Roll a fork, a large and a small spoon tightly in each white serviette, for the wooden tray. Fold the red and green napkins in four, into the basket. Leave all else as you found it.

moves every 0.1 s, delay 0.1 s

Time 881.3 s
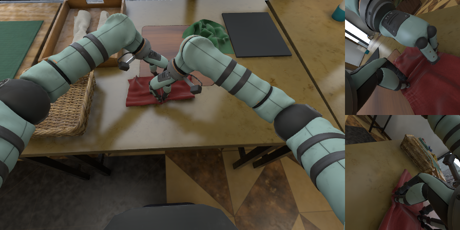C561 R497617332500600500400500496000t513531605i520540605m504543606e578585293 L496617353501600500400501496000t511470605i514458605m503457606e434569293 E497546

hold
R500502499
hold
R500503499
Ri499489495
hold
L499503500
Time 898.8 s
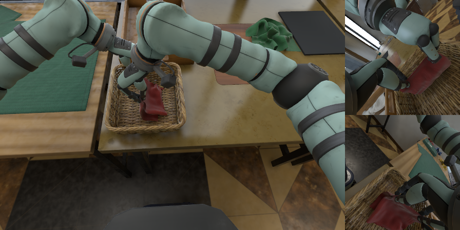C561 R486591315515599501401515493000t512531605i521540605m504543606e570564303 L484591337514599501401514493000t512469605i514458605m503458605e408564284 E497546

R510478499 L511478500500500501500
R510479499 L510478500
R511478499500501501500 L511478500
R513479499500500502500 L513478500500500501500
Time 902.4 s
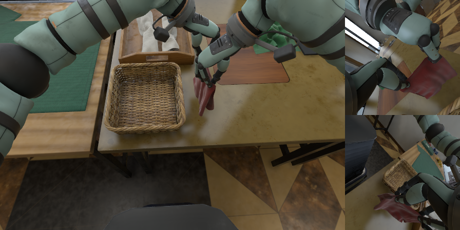C561 R529579318514599501401514493000t512531605i521540605m504543606e607558292 L528579340513599501401513493000t512469605i514458605m503458605e441553298 E497546

hold
hold
hold
hold
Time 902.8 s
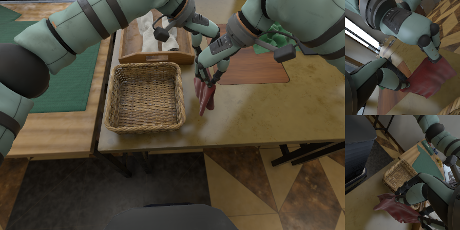C561 R529579318514599501401514493000t512531605i521540605m504543606e607558292 L528579340513599501401513493000t512469605i514458605m503458605e441553298 E497546

hold
hold
hold
hold
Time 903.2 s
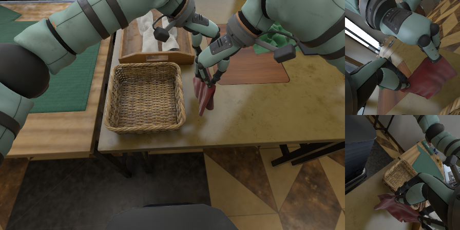C561 R529579318514599501401514493000t512531605i521540605m504543606e607558292 L528579340513599501401513493000t512469605i514458605m503458605e441553298 E497546

hold
R492501498500500498500 L492500498501500498500
R485503498500500496500 L485503498501500496500
R481504498500500495500 L481504498500500495500
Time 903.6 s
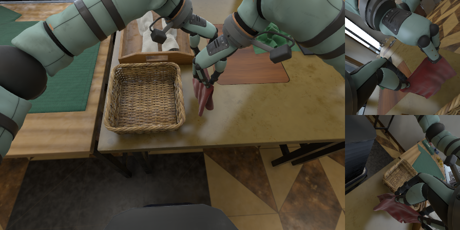C561 R526580318517599501402517493000t512531605i521540605m504543606e604557294 L525580339516599502401516494000t512469605i514458605m503458605e437555297 E497546

R481504497500500495500 L481503498500500495500
R482504497500500495500 L482503498501500495500
R483504497500500496500 L482504498501500495500
R483504497500501496500 L482504498500500495500
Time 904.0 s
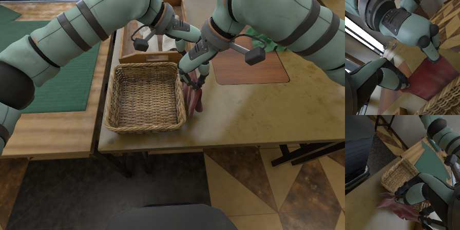C561 R519582317524597501403524493000t512531605i521540605m504543606e597556298 L518582339523597503403523494000t512469605i514458605m503458605e429561294 E497546

R482504498501501496500e479502509 L482503498500500495500
R482503498501500497500e480503508 L483503499
R484503497500500498500e482503506 L484503498500500498500
R485503498500500498500 L484503498500500498500
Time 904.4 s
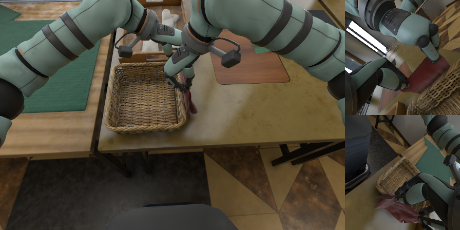C561 R512584316528596501404528494000t512531605i521540605m504543606e589556301 L511584338528596503404528493000t512469605i514458605m503458605e423565291 E497546

R484504498 L484503498
R484504497500500499500 L484503499500500499500
R485504497501500498500 L485503499500500498500
R486506498501500499500 L486506498
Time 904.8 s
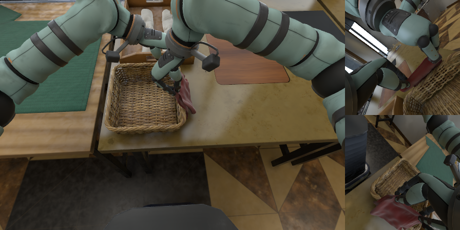C561 R506586316531595502405531494000t512531605i521540605m504543606e582556303 L504586338531595503405531493000t512469605i514458605m503458605e418567288 E497546

R487508498 L487508498
R488509498 L489508499
R489510498 L489509499
R489510498 L488509499
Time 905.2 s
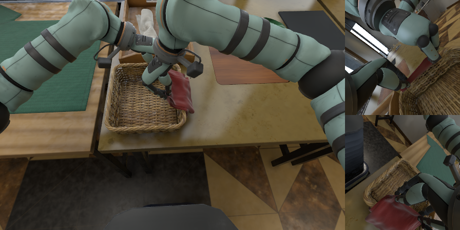C561 R501591316531595502405531494000t512531605i521540605m504543606e577559304 L499591338531595502405531493000t512469605i514458605m503458605e415570285 E497546

R489510498 L488509498
R488511497500500501500 L488511498500500501500
R488513497500500502500 L488513499500500502500
R488514498500500503500 L488514499500500503500
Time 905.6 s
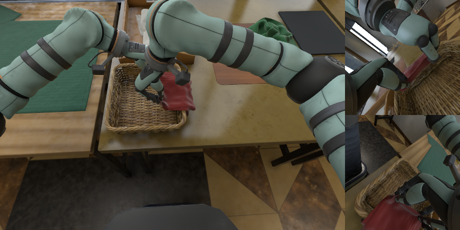C561 R496596315530595502405530493000t512531605i521540605m504543606e574563303 L494596337530595502405530493000t512469605i514458605m503458605e412573283 E497546

R488514498500500503500 L488513499500500503500
R488512498500501503500 L488512498500500504500
R489511498500500504500 L489510498500500504500
R489510498500500505500 L489509499500500505500
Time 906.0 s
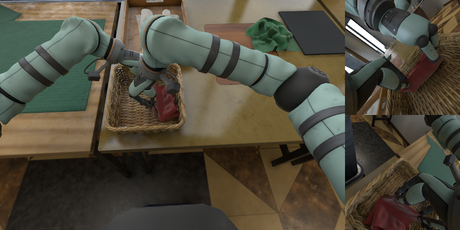C561 R490602315525597501404525493000t512531605i521540605m504543606e570568302 L489602337525597502404525493000t512469605i514458605m503458605e410574281 E497546

R489509498500500505500 L489509499500500505500
R490509498500500505500e494518493 L490508499500500505500
R491509498500500505500 L490508499500500504500
R494505498 L494504499500500503500
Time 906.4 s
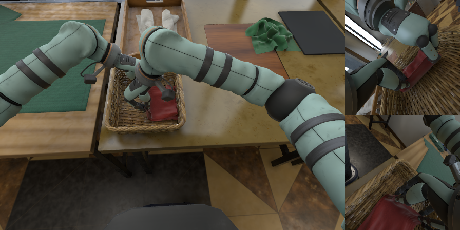C561 R485606315518598500402518493000t512531605i521540605m504543606e568575299 L484607337519598502402519493000t512469605i514458605m503458605e408574280 E497546

hold
hold
hold
R496503498500501503500 L497502499500500502500
R492506498500501505500 L492505499500500504500
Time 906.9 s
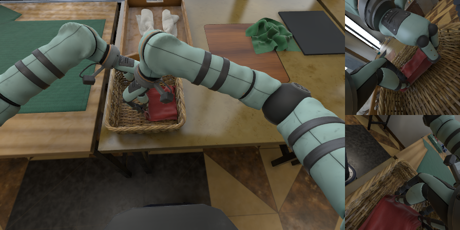C561 R485607315517599501402517493000t512531605i521540605m504543606e568576299 L483607337517599502402517493000t512469605i514458605m503458605e408573280 E497546

R490508498501500505500 L490507499499501505500
R490507498501500505500 L491506499499501505500
R491506498500500505500 L492505499500500504500
R493505498500500505500 L493504499500500505500
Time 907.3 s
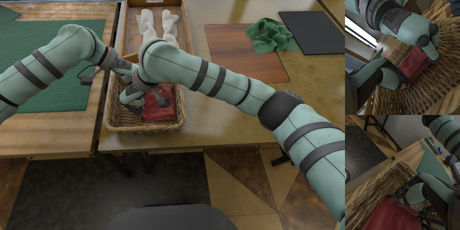C561 R480611315510600501401510494000t512531605i521540605m504543606e566581296 L479611336510599500401510494000t512469605i514458605m503458605e407573279 E497546

R493505498500500505500 L493504498500500505500e499494502
R493505498500500504500 L494503499500500504500
R496502498 L496501499500500503500
R499500498500500501500
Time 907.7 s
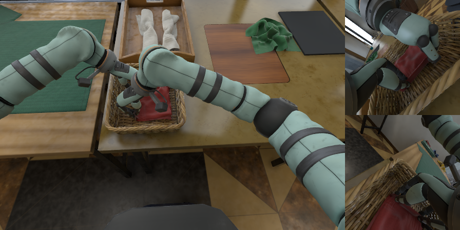C561 R477613314504600501400504494000t512531605i521540605m504543606e565584295 L475613336504600500400504494000t512469605i514458605m503458605e406571280 E497546

hold
hold
R501499499500500501500i496491496
R501499499500500502500t502512496i497495498m499498498 L501497500500500501500t502487495i503507497m500501498
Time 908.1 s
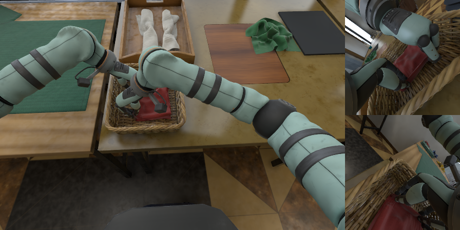C561 R477613314503600500400503493000t512531605i521540605m504543606e565584295 L475614336503600500400503493000t512469605i514458605m503458605e406571280 E497546

R501498499t501502498i498505500m499505499 Lt501498498i503498499m500494499
R501498499500500501500t501494500i498512501m499510500 L502498499500500502500t500505499i502489500m500490500
R501498499500500502500t501493499i499514500m500510500 L502498499t500507499i501488500m501490500
Rt501492500i499511500 L501498499500500501500t500507500
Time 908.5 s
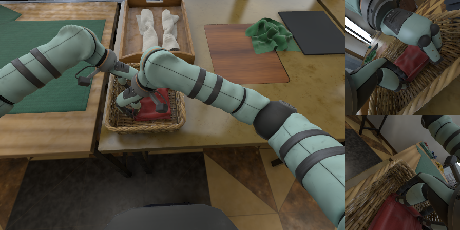C561 R477613314501600500400501493006t512530604i518547605m503549605e566585294 L475613336501600500400501493007t513471604i517452605m503451605e406570280 E497546

R501498499500500501500t500497500i499504500 Lt500503500i500496500m500497500
R501498499 L501498499501500501500
Ri500499500 Li500501500
hold
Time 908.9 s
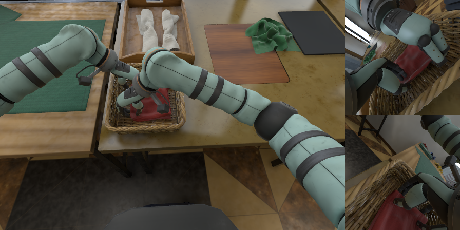C561 R477613314500600500400500493017t513525604i517554605m503554605e567585294 L476613336500600500400500493017t513475604i517446605m503446605e406570280 E497546

R501498499 L500497499
R501493499 L500493499
R501488499 L501488499
R502486499 L502486498499500500500
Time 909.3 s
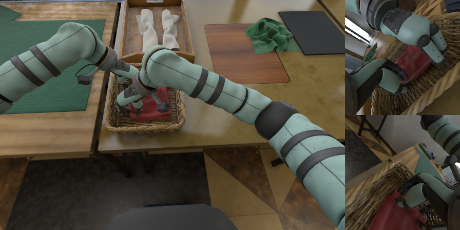C561 R477611314500600500400500493016t513525604i518554605m503554605e567584295 L475611336500600501400500493017t513475604i518446605m503446605e406568281 E497546

R502484500 L502485498
R502479500 L501480499
R502473499 L501473499
R502471499 L502470499
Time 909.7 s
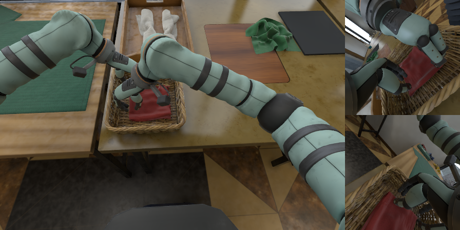C561 R477602314500600500400500493016t513525604i518554605m503554605e567579297 L476602336500600500400500493017t513475604i518446605m503446605e405564282 E497546

R504471499 L502471500
R518475501500503500500 L499475503500498500500
R534480503500505500500 L496479506500495500500
R541481504499505500500e534494498 L496481507500494500500
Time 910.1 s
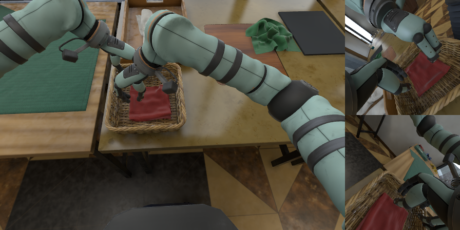C561 R485592315500600500400500497016t513525604i518554605m503554605e575573300 L475592338500600500401500490017t513475604i518446605m503446605e405558283 E497546

R541481504499506500500e533494496 L496482507500494500500
R541482504500506500500 L495482508500494500500
R541482504500505499500 L494482508500494500500
R540482503499505499500 L495481507500494500500
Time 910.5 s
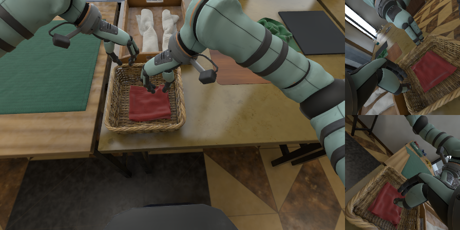C561 R503584318499600500400499506016t513525604i518554605m503554605e590568298 L472584342500600499402500481017t513475604i518446605m503446605e404553284 E497546

R538484503499505500500 L495483506500495500500
R524490502500504500500 L497489504
hold
R500498500 L500498499
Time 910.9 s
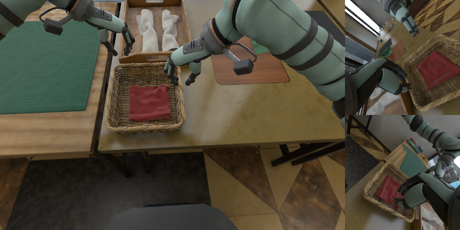C561 R513580319499600500401499511016t513525604i518554605m503554605e599565295 L471580344500600499403500476017t513475604i518446605m503446605e404551284 E497546

hold
hold
hold
B500498500
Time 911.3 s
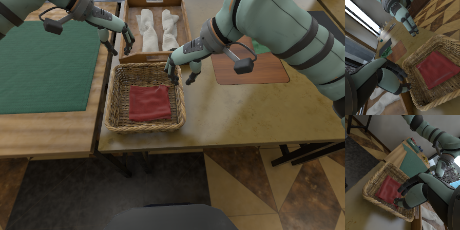C561 R513580319500600500401500511016t513525604i518554605m503554605e599565295 L471580344500600499403500476017t513475604i518446605m503446605e404551284 E497546

B502492500
B504484501
B506475501
B507466500
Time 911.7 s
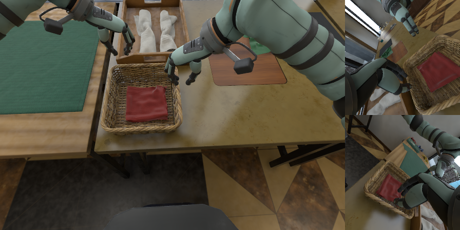C561 R513580319500600500401500511016t513525604i518554605m503554605e600565295 L472580344501600499403501476017t513475604i518446605m503446605e406551285 E497546

B509458500
B510452501
B512446501
B513441501
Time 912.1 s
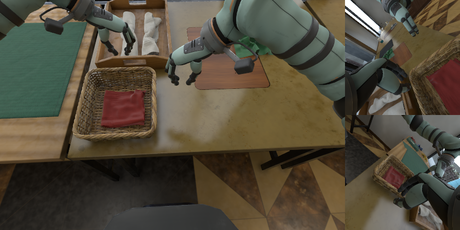C561 R513580319500600500401500511016t513525604i518554605m503554605e599565295 L471580344501600499403500476017t513475604i518446605m503446605e405551285 E497546

B514438501
R502499499 B514435501
B514433501
B515433501
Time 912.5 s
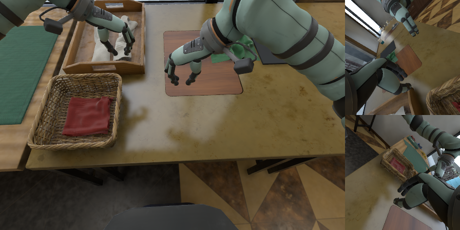C561 R513580319500600500401500511016t513525604i518554605m503554605e599565295 L471580344500600499403500476017t513475604i518446605m503446605e405551284 E497546

B515434501
B514435501
B513439501
B512443501
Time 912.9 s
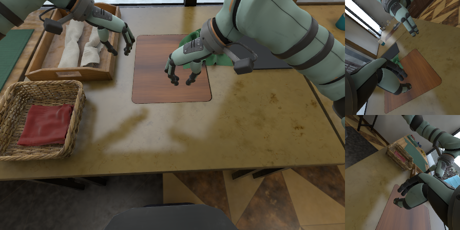C561 R513580319499600500401499511016t513525604i518554605m503554605e598565295 L471580344500600499403500476017t513475604i518446605m503446605e404551284 E497546

L498498498501499500500 B511448501
B510454500
L498499499500500500500 B509462500
B507469501
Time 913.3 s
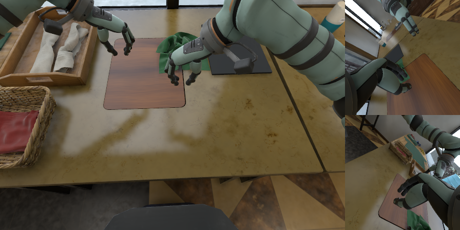C561 R513580319499600500401499511016t513525604i518554605m503554605e598565295 L471580344500600500403500476017t513475604i518446605m503446605e403551284 E497546

B505477501
B503486500
hold
hold
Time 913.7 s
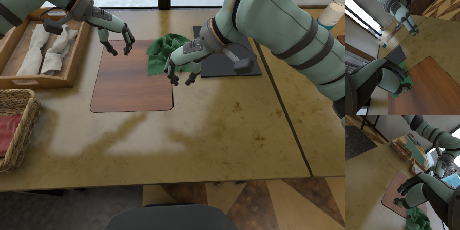C561 R512580319499600500401499511016t513525604i518554605m503554605e598565295 L471580343500600500403500476017t513475604i518446605m503446605e403551284 E497546

hold
hold
hold
hold
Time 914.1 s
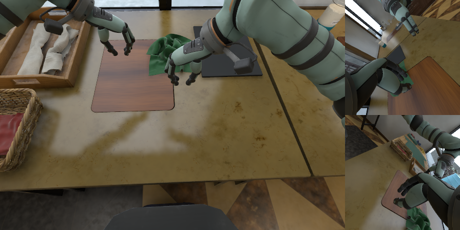C561 R513580319500600500401500511016t513525604i518554605m503554605e599565295 L471580344500600500403500476017t513475604i518446605m503446605e404551284 E497546

hold
hold
hold
Rt500496501i500505501m500497498
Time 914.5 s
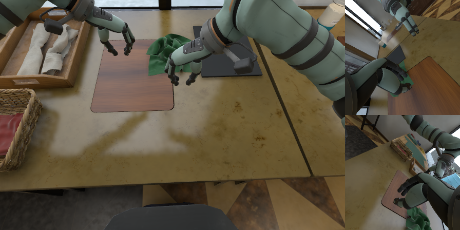C561 R513580319500600500401500511016t513525604i518554605m503554605e599565295 L471580344500600500403500476017t513475604i518446605m503446605e404551284 E497546

Rt500486502i499517502m501487488
Rt500474501i496527501m501481472
Rt500470498i496529497m501486466
Rt500477497i496519496m501495473
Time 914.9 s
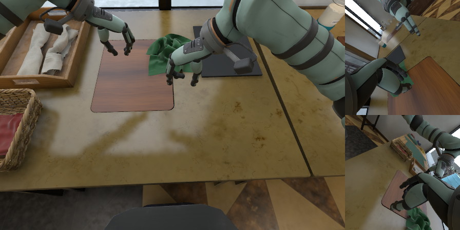C561 R513580319500600500401500511043t512502606i515580607m504536579e599565295 L471580344500600500403500476017t513475604i518446605m503446605e404551284 E497546

Rm501500486
hold
Rm500501496
hold
Lt500504501i500495501m500503498
